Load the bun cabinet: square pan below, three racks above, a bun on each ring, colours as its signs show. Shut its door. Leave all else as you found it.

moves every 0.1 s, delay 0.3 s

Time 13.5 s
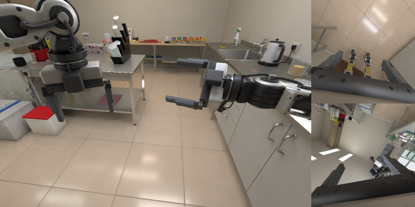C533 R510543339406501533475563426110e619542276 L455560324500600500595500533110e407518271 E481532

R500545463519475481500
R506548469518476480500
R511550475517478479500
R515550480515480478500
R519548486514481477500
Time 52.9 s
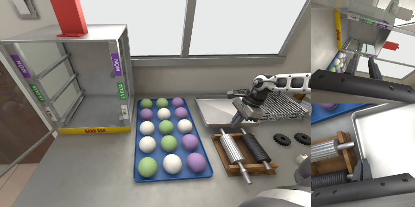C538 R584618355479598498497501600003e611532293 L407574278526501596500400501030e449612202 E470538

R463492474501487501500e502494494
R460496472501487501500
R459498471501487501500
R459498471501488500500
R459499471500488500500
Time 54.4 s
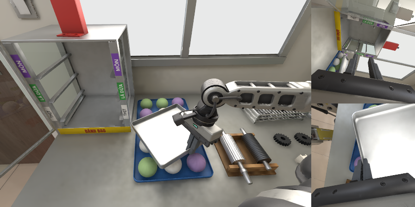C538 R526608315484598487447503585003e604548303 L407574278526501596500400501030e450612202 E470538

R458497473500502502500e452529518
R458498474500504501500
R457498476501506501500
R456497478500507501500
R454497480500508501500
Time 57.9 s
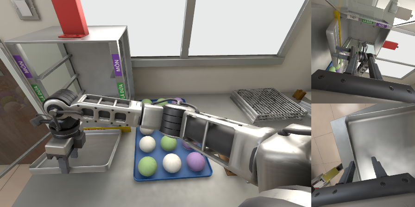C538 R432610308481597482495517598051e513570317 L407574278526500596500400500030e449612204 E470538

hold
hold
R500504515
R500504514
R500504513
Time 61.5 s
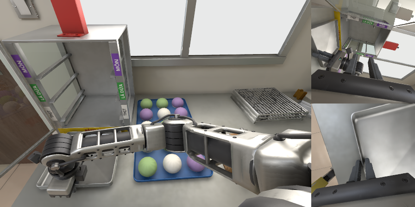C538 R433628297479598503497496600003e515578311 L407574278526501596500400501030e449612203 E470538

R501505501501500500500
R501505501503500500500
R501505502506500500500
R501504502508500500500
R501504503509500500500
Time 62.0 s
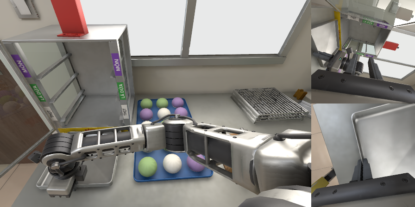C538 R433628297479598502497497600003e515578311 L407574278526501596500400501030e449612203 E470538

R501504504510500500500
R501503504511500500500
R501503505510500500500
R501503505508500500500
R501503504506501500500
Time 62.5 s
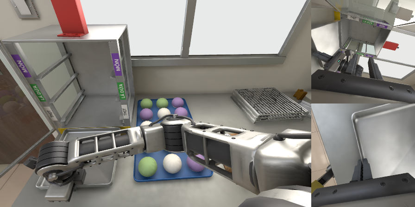C538 R433628297478597513497486599003e514578311 L407574278526501596500400501030e449612203 E470538

R501503503505501500500
hold
hold
R500503505501500500500
R499502508500500499500
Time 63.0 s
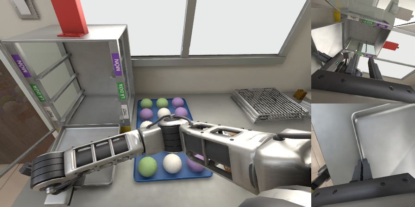C538 R433628298478595524497475597003e513578310 L407574278526501596500400501030e449612203 E470538

R499501512499500499500
R500499514498500499500
R500495516497501499500
R500490515496501500500
R499484514494500500500
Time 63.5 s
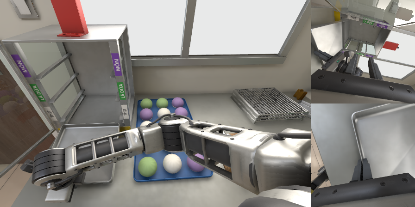C538 R432628300478595522496477597003e513577311 L407574278526501596500400501030e449612203 E470538

R499481515492500500500
R499482518492500500500
R499483521494500500500
R499486525496501500500
R499490528498501500500
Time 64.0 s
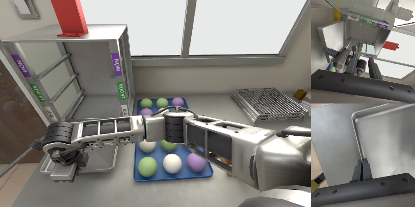C538 R432623308479597509496490599003e515574314 L407574278526501596500400501030e449612203 E470538

R499494531
R499496532501500500500
R499497532
R498497531
R498497529
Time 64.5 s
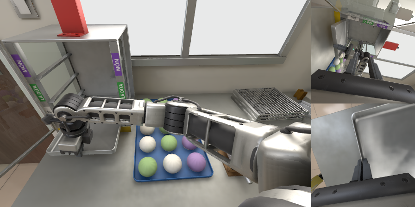C538 R432617322479598500497500600003e515568317 L407574278526501596500400501030e449612202 E470538

R499498526
R500499521
R499500515501500500510
R499500508502500500505
R500501504504500500500
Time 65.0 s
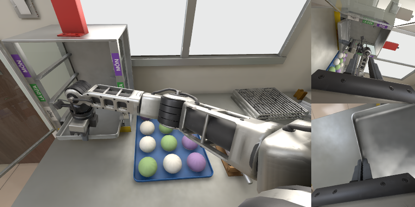C538 R431616338479598499497500600003e512564318 L407574278526501596500400501030e450612202 E470538

R501501504507500500510
R501501504508500500520
R500501504509500500500
R500500506510500500511
R500497509514501500500e504503501
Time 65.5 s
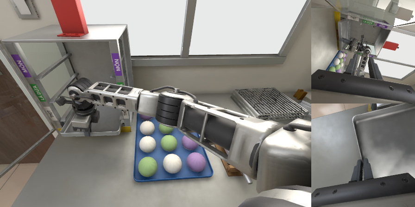C538 R431616343479598505496494600009e511562318 L407574278526501596500400501030e449612203 E470538

R500495512517500501508
R499495514517500501500
R499495516515500500500
R499496518511500500500
R499497519506500501503
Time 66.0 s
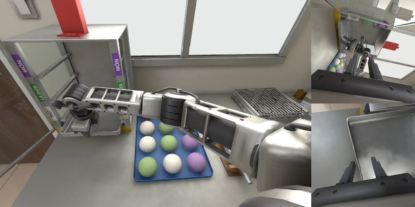C538 R431615347478594527497471596045e514563319 L407574278526501596500400501030e450612203 E470538

R500498519504500500500
R500498519504500500500
R499498519504500500500
R499498519504500500500
R499499516503500500500
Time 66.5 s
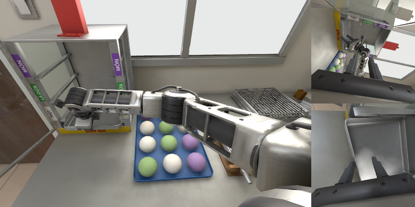C538 R431613357478587544497455589048e514562319 L407574278526501596500400501030e449612203 E470538

R500499511502500501500
R500497500
R501495490501500500500
R501492479502500500503
R501490470502500500503
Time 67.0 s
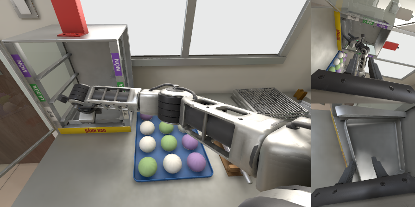C538 R431612365478584549497449586048e512560319 L407574278526501596500400501030e450612203 E470538

R501489466
R501489468501500500500
R501491476
R501494484501500499500
hold
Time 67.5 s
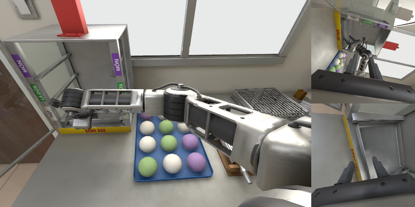C538 R431608353477583551497447585051e515561321 L407574278526501596500400501030e449612203 E470538

R499499497500500500500
R500500500
hold
R502500500499501500500
R508496499498503500500
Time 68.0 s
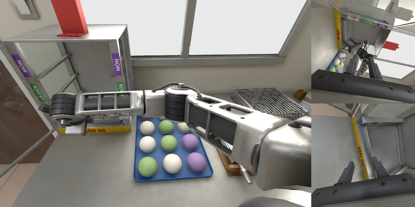C538 R431605346478582552497446584051e515560321 L407574278526501596500400501030e449612203 E470538

R518492497496507501507
R533488494493512501500
R546488492490517501513
R554491491489520502500
R559496489488522502520
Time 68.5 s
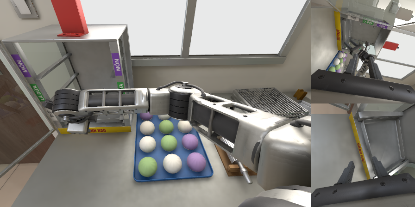C538 R437602344481584550504450586051e518560322 L407574278526501596500400501030e450612203 E470538

R561500489487523501500e543504506
R561501489486523501505e546496506
R560501488486523501500e550488505
R560501488487523501500e552488501
R560501488487523502500
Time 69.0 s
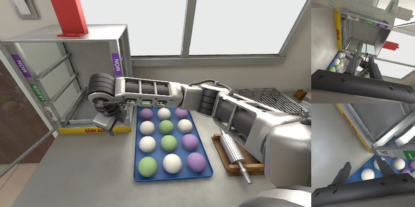C538 R467599339494593535540470586076e538562327 L407574278526501596500400501030e449612203 E470538

R560502487486523502500
R558501488486522501500
R553501489488521501503
R540501491491516501500
R526500494494510500500
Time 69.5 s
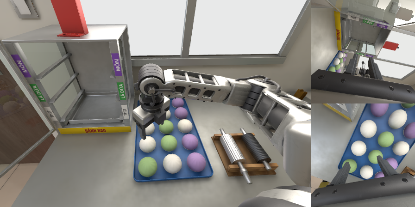C538 R500600332500599512574492566076e568558325 L407574278526501596500400501030e449612202 E470538

R512500497496505500500
hold
hold
hold
hold
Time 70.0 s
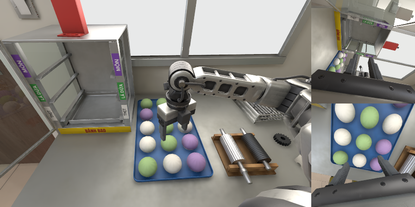C538 R515600329500600500587500550079e586554317 L407574278526501596500400501030e450612203 E470538

hold
Le498500496
Le495500488
hold
hold
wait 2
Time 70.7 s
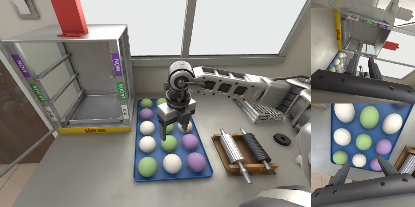C538 R515600329500600500587500550079e586554317 L407574278526501596500400501030e448612200 E470538

B499500496
B496500490
R501500500 B493500482
B490500474
R501500500 B488500466
B485501458
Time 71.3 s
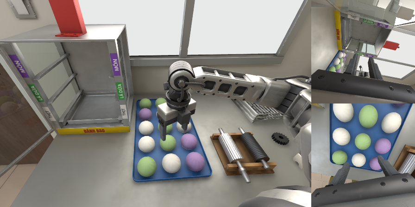C538 R516600329500600500587500550079e586554317 L407574278526501596500400501030e448612199 E470538

L501500501 B483501451
B481501446
R501500500 B479501440
B476501435
B475502430
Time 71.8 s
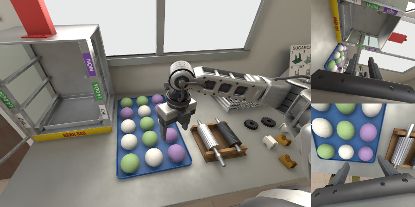C538 R516600329500600500587500550079e586554317 L407574278526501596500400501030e448612200 E470538

B474502426
B472502423
B471502421
B471502419
L500500500 B471502418
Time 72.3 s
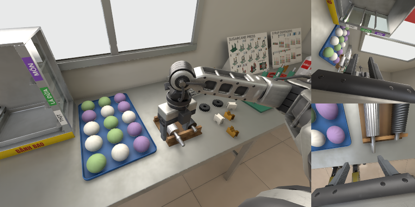C538 R516600329500600500587500550079e586554317 L407574278526501596500400501030e448612200 E470538

R500500500 B471502418
B471503418
B471503420
B472502423
B474501426
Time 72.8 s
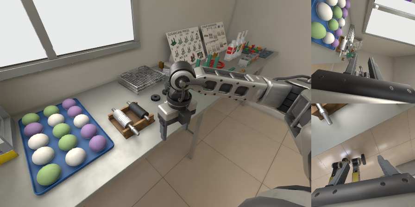C538 R516600329500600500587500550079e586554317 L407574278526501596500400501030e448612200 E470538

B475501429
B476502434
L499500499 B478502439
B481501444
B483500451
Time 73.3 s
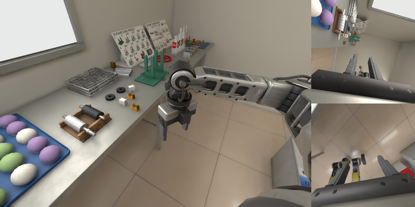C538 R516600329500600500587500550079e586554317 L407574278526501596500400501030e448612200 E470538

L500500500 B485500458
R499500500 B487501465
B490501472
B493500480
B496500488
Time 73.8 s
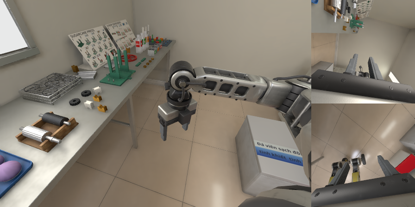C538 R516600329500600500587500550079e586554317 L407574278526501596500400501030e448612200 E470538

R499500500 L499500499
hold
hold
hold
hold
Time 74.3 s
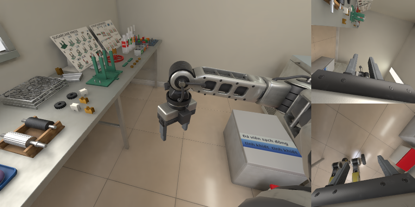C538 R516600329500600500587500550079e586554317 L407574278526501596500400501030e448612200 E470538

hold
B503500498
B512500493
B525500486
B537499479
B547499474
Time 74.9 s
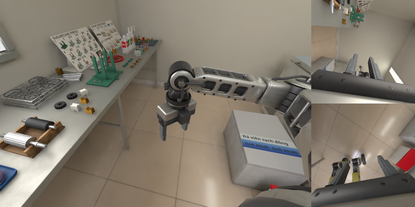C538 R515600329500600500587500550079e586554317 L407574278526501596500400501030e448612199 E470538

B554499469
B559498466
L500500501 B563498464
B564498464
R501500500 B562498464
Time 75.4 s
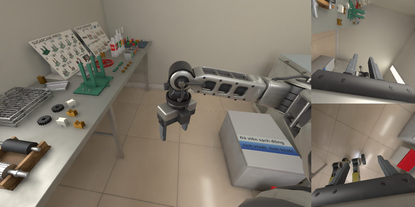C538 R516600329500600500587500550079e586554316 L407574278526501596500400501030e450612196 E470538

R501500500 B557498467
B550498471
B542499476
B532499481
R499499499 L500500498 B521500488
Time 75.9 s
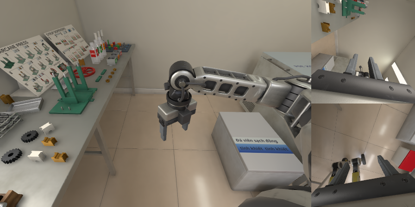C538 R516600329500600500587500550079e587554315 L407574278526501596500400501030e450612196 E470538

B509500495
hold
R501500499
hold
hold
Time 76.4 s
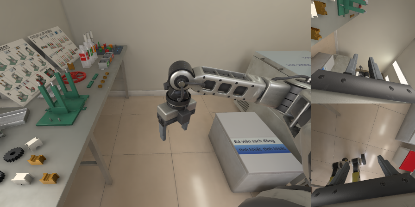C538 R516600329500600499587500550079e586554317 L407574278526501596500400501030e448612199 E470538

hold
E501501
E516505
E545514
E576523
E596529
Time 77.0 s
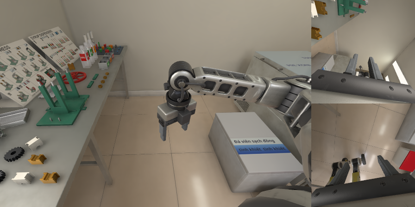C538 R516600329500600500587500550079e586554317 L407574278526501596500400501030e448612199 E470538

E596529
E574522
hold
hold
hold
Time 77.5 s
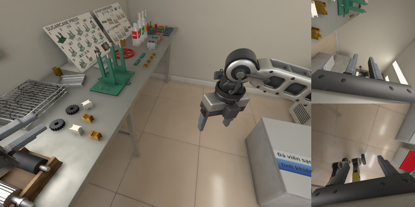C545 R551597316500600500599500514079e613552280 L432572309560501580500400501030e442609220 E491544

hold
hold
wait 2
L497502506499497499496
L492505514497493498490
L487509524495488497500
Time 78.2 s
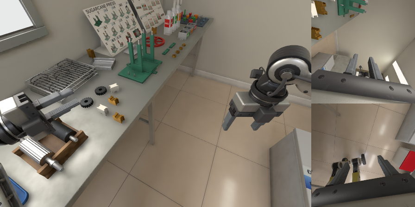C547 R564596308500600500600500500079e619551263 L444571318571501570500400501030e441608229 E500547

L482513533493484496500e506500509
L479515538492481495500e505500510
L478516540492480495500e499500509
L477516540491479495500e500499512
L476516540491479494497e500499515
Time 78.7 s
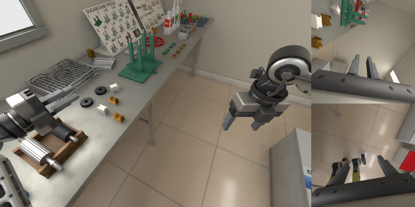C547 R564596308500600500600500500079e619551263 L439575328558503581495400507020e443608232 E500547

L477516540492479494500e505498520
L477517539492479495500e504497523
L477517538491479495500e502496525
L475517538491479495500e512492533
L475516538491478494500e525487540
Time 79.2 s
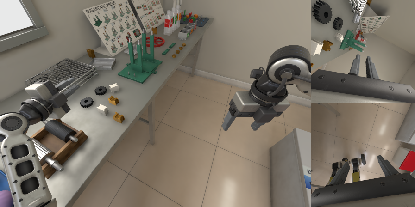C547 R564596308500600500600500500079e619551263 L427583350525513596480404519017e444608240 E500547

L477517537492479494500e529483543
L479519532493482495500e524482538
L481522527493485496500e516482531
L485525519495490498500e506488519
L488527511498494499500e498496508
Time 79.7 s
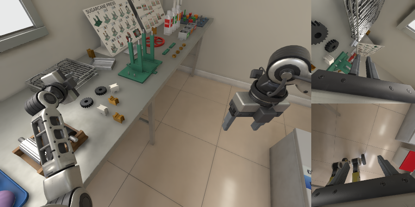C547 R564596308500600500600500500079e619551263 L414592371490528595462410522017e452602259 E500547

L491522505
L495514502
L497508501
hold
hold
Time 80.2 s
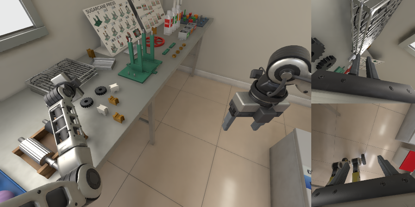C547 R564596308500600500600500500079e619551263 L407605381476535591455413521017e454598268 E500547

hold
hold
L497502502
L494505504
L490508506499499500500
L488509507
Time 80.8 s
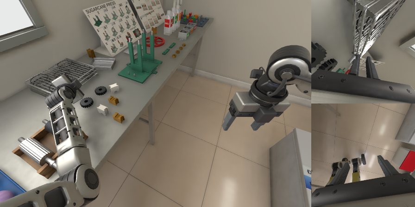C547 R564596308500600500600500500079e619551263 L406607381476535591455413522017e453598268 E500547

L488507506
L489504504
L492501503
L496501502500500499483
hold
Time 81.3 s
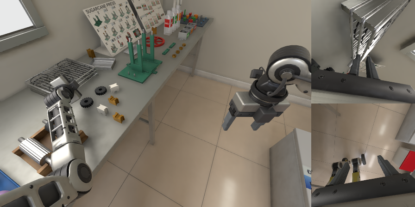C547 R564596308500600500600500500079e619551263 L400611384475536590455413522017e448597271 E500547

L500500500500500500500
L500501500
L500500500
L501496500
L502490500499500498500
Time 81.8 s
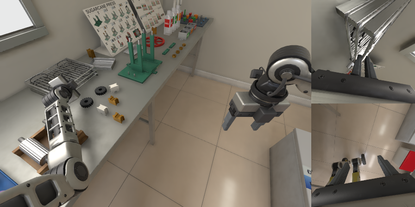C547 R564596308500600500600500500079e619551263 L398611385475535590455413522010e446596272 E500547

L503481499
L503472499499500497500
L503466499498500494500
L503461499497501492500
L503458499496500491500
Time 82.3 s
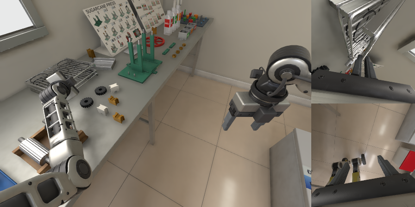C547 R564596308500600500600500500079e619551263 L399605385475537590454414522009e447596273 E500547

L503456499495500489500
L503456499493500486500
L502458499492500484500e491470528
L503462499491500481500e488467528
L503466499490500479500
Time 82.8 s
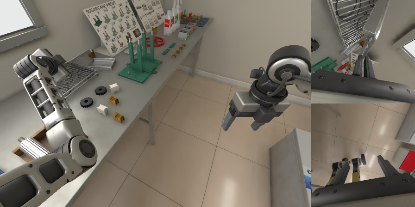C547 R564596308500600500600500500079e619551263 L401583384483547587440425529006e450588282 E500547

L504471499490501479500
L503478498491501480500
L502486499493500485500
L501492500496500491500
L501496500499500496500
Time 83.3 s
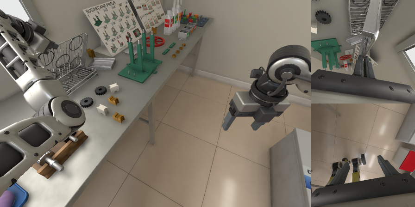C547 R564596308500600500600500500079e619551263 L402564383503564577419457539005e444569297 E500547

hold
hold
hold
hold
L500499500500500500500
L500499499
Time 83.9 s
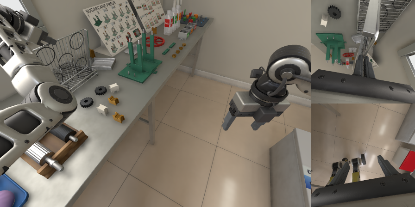C547 R564596308500600500600500500079e619551263 L403561383511568573414469541005e441561300 E500547

hold
hold
hold
L500499500500500500513
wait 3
L500502500498499501500
